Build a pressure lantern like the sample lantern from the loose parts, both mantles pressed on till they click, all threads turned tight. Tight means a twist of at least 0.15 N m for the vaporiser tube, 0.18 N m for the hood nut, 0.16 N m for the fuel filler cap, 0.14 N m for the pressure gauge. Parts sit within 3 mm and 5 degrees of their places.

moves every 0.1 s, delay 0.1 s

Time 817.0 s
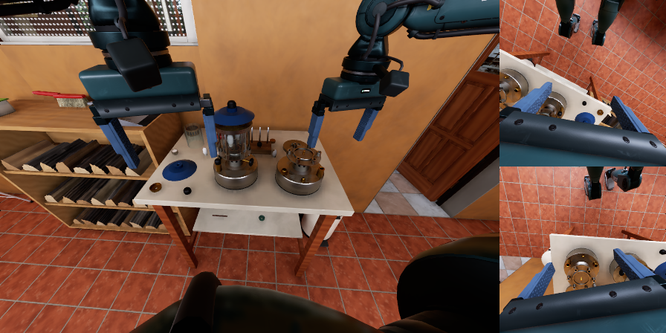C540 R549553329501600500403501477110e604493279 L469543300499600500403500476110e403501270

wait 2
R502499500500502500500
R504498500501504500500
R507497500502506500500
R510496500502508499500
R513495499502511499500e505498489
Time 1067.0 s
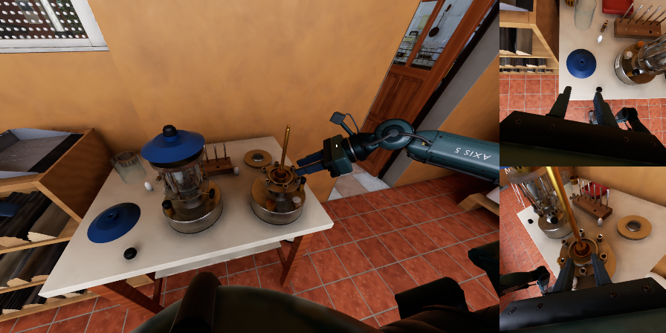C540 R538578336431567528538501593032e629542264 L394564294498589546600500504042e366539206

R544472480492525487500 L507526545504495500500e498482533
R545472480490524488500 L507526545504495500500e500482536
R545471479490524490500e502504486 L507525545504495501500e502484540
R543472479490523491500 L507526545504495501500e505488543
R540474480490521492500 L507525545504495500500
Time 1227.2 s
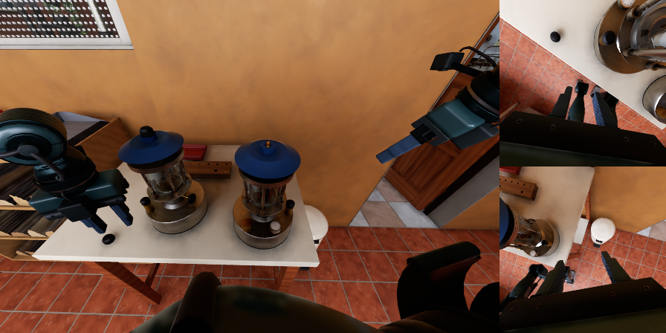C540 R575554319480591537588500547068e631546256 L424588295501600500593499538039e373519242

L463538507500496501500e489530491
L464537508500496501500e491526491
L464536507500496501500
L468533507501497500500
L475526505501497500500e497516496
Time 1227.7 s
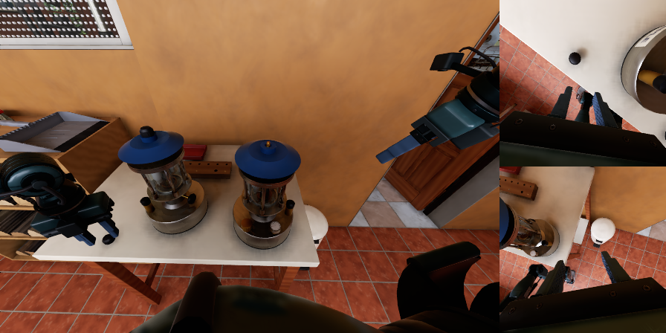C540 R575554319480591537588500547068e631546256 L405607299500600500590500545039e369531238

L483518503e498513498
L491508502e499507499
L498502501
hold
hold
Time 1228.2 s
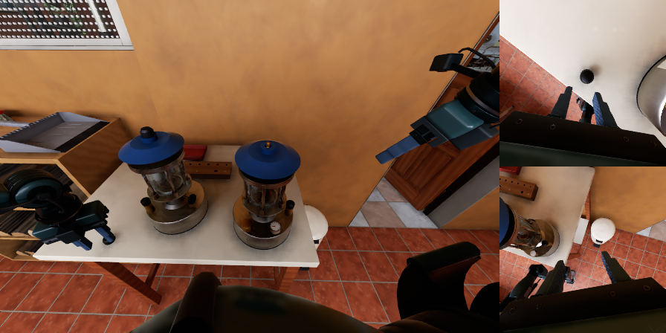C540 R575554319480591537588500547068e631546256 L398614301500600500589500546039e368535237

hold
L500505502499500500509
L499511505
L497515509
L495515512500499500500
L495512511
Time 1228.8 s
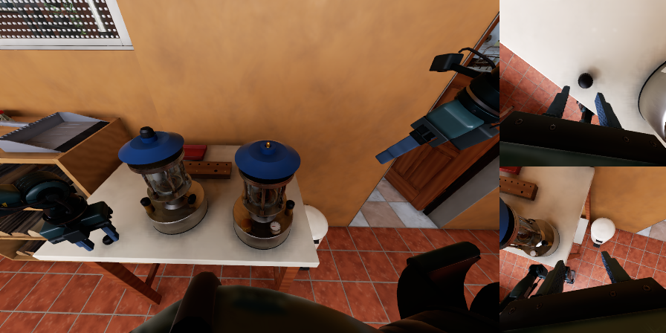C540 R575554319480591537588500547068e631546256 L398619303500600499588500547048e369537242

L495509509
hold
L499501502
hold
hold
hold
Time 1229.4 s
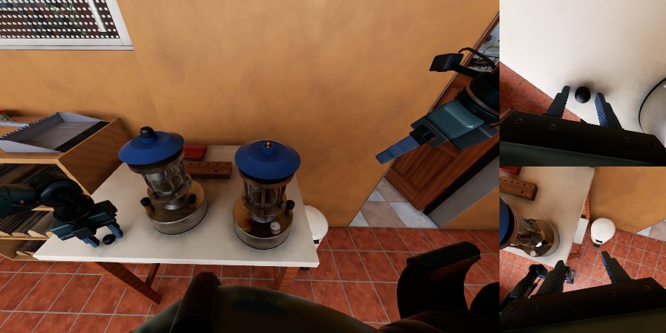C540 R575554319480591537588500547068e631546256 L396622307500600500588500547048e370538244

L500500500500500500470
hold
hold
hold
hold
hold
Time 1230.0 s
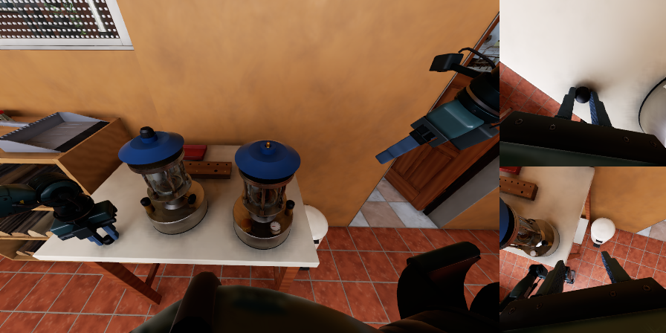C540 R575554319480591537588500547068e631546256 L396622307500600500588500547026e370538244

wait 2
L501490499500500500490
L504478499
L516468496500501500500
L528465491
L536462489500501500500e502485500
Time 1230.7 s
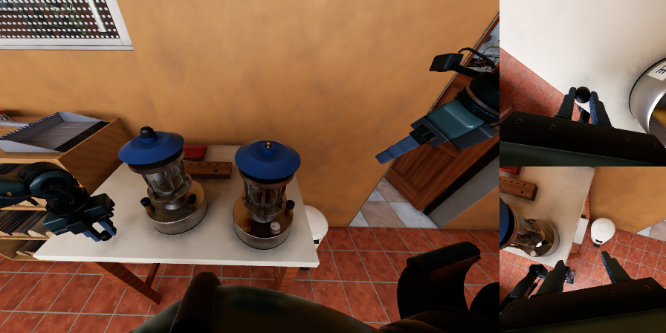C540 R575554319480591537588500547068e631546256 L402610305500600500589500546026e370534241

L538462488e504482503
L540463488499502500500
L541463488
L542464489499501499500
L543465491500501499500
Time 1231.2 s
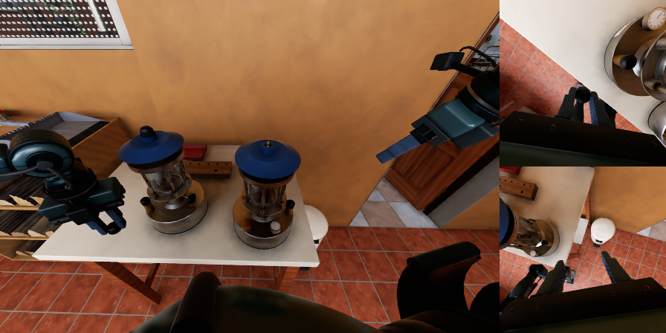C540 R575554319481591537588500547068e631546256 L423590298499600500590501544026e373524245

L545466494500502499500
L546468497e521474525
L547471499499501499500e526473527
L549472501500502499500
L550473502
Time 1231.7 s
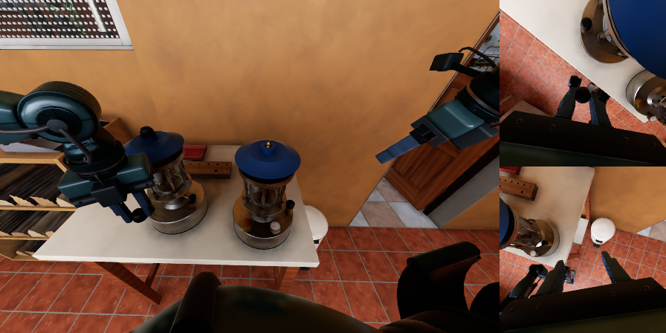C540 R575554319481591537588500547068e631546256 L445575296500600499591501542026e381514256

L550474504500501500500
L550475505500501500500
L550475505500502499500
L549476504
L549476504500501499500e543482515
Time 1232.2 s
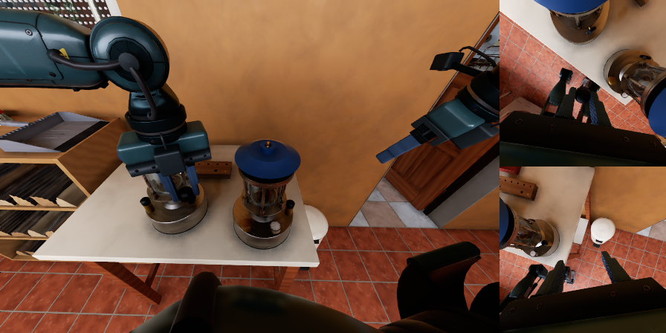C540 R575554319481591537588500547068e631546256 L475559299499600499592501539026e406501272

L550475504
L549475505500501500500
L548477509500502500500
L547479516500502499500
L541484526
